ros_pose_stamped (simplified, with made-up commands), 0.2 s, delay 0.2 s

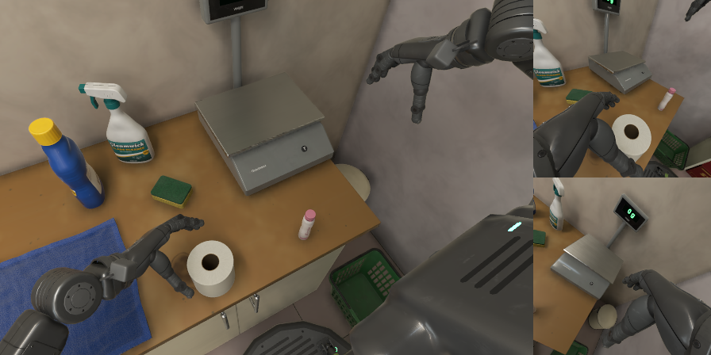R 380 -294 337, 0 0 -100, 100 0 0, 96, tips 15 -12 123, 21 106 124, 4 106 125, -13 107 122, -28 104 102. L 361 136 126, -35 -62 -70, -87 50 0, 96, tips 15 22 117, 21 -115 119, 4 -114 121, -12 -115 117, -28 -111 97. Camera 112 154 738, 46 -31 -83, -50 -86 5
right_pose: {position: {x: 0.3802, y: -0.2938, z: 0.3370}, orientation: {x: -0.707, y: -0.707, z: 0.000, w: 0.001}}
right_gripper: {position: 0.0960}
right_thumb: {thumb_x: 0.0149, thumb_y: -0.0120, thumb_z: 0.1231}
right_index: {index_x: 0.0211, index_y: 0.1056, index_z: 0.1242}
right_middle: {middle_x: 0.0039, middle_y: 0.1063, middle_z: 0.1253}
right_ring: {ring_x: -0.0126, ring_y: 0.1067, ring_z: 0.1216}
right_little: {little_x: -0.0281, little_y: 0.1043, little_z: 0.1022}
left_pose: {position: {x: 0.3611, y: 0.1360, z: 0.1257}, orientation: {x: 0.461, y: -0.800, z: 0.193, w: 0.333}}
left_gripper: {position: 0.0960}
left_thumb: {thumb_x: 0.0152, thumb_y: 0.0221, thumb_z: 0.1172}
left_index: {index_x: 0.0210, index_y: -0.1150, index_z: 0.1188}
left_middle: {middle_x: 0.0040, middle_y: -0.1141, middle_z: 0.1213}
left_ring: {ring_x: -0.0125, ring_y: -0.1152, ring_z: 0.1171}
left_little: {little_x: -0.0284, little_y: -0.1114, little_z: 0.0966}

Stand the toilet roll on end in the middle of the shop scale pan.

right_pose: {position: {x: 0.3804, y: -0.2941, z: 0.3369}, orientation: {x: -0.708, y: -0.707, z: 0.000, w: 0.001}}
left_pose: {position: {x: 0.3493, y: 0.1147, z: 0.0841}, orientation: {x: 0.462, y: -0.801, z: 0.190, w: 0.330}}
left_thumb: {thumb_x: 0.0152, thumb_y: 0.0176, thumb_z: 0.1199}
left_index: {index_x: 0.0210, index_y: -0.1104, index_z: 0.1215}
left_middle: {middle_x: 0.0040, middle_y: -0.1115, middle_z: 0.1228}
left_ring: {ring_x: -0.0125, ring_y: -0.1116, ring_z: 0.1187}
left_little: {little_x: -0.0284, little_y: -0.1099, little_z: 0.0983}
